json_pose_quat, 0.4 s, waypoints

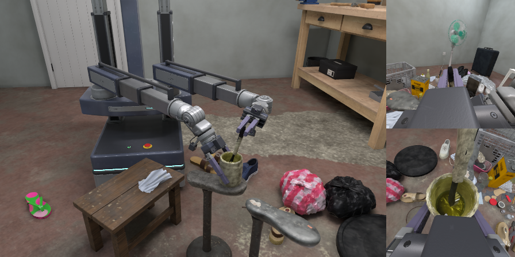R 736 384 433, 43 50 -75, 76 -66 0, 74. L 757 406 611, 84 -55 0, -53 -81 24, 13. Camera 1506 190 1000, -89 7 -44, 9 100 -1
{"right": {"position": [0.736, 0.384, 0.433], "rotation": [0.147, -0.851, -0.388, -0.321], "gripper": 0.074}, "left": {"position": [0.757, 0.406, 0.611], "rotation": [0.283, 0.698, -0.118, 0.648], "gripper": 0.013}}

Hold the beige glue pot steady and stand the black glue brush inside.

{"right": {"rotation": [0.148, -0.851, -0.388, -0.321], "gripper": 0.069}, "left": {"position": [0.773, 0.390, 0.565], "rotation": [0.253, 0.761, -0.129, 0.583], "gripper": 0.000}}
